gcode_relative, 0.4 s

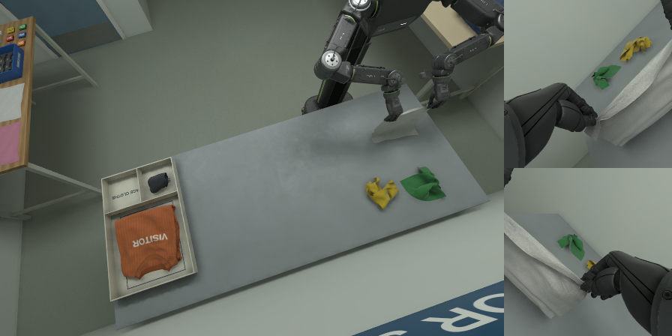R 519 -133 185, 14 1 -99, 99 10 14, 0, tips 13 40 104, 19 46 107, 3 40 104, -10 38 102, -23 40 92. L 517 76 185, 14 -1 -99, -99 9 -14, 0, tips 11 -35 104, 19 -41 105, 3 -40 106, -10 -38 102, -23 -40 92. Base. Camera 945 -894 1187, -35 3 -93, 28 96 -7

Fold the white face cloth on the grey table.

T1 G91 G1 X-19.3 Y-0.9 Z48.5 A1.0 B-10.5 C2.5 S0.0
T2 G91 G1 X-23.5 Y-1.0 Z48.0 A-1.3 B-10.7 C0.0 S0.0
